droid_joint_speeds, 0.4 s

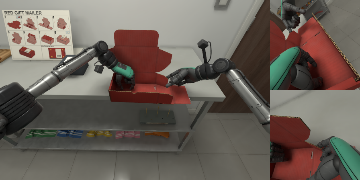R joints 38 39 -23 92 73 -67 57, 568 -146 952, -12 85 -52, 90 -13 -42, 72, tips 15 -12 123, 15 106 124, 6 44 75, -10 40 67, -21 39 59. L joints 74 19 -64 54 96 -75 -65, 586 43 898, 0 0 -100, 3 100 0, 17, tips 15 -25 124, 15 -69 125, 6 -43 74, -10 -40 66, -21 -39 60. Torso joints 265. Base. Head 0 38. Camera 126 1 1323, 72 0 -69, 0 -100 0

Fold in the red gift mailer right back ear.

[-0.09, -0.07, -0.13, 0.32, -0.26, 0.07, 0.36, 0.25, 0.000, 0.000, 0.000, 0.000, 0.000, 0.000, 0.000, 0.000, 0.000, 0.000, 0.000, 0.000, 0.000, 0.000, 0.000, 0.00, 0.00, 0.00, 0.00, 0.00, 0.00, 0.00, 0.77, 0.001, 0.001, -0.002, 0.000, 0.000, 0.000, 0.000, 0.000, 0.000, 0.000, 0.000, 0.000, 0.000, 0.000, 0.000, 0.000, 0.000, 0.000, 0.000, 0.00, 0.00]
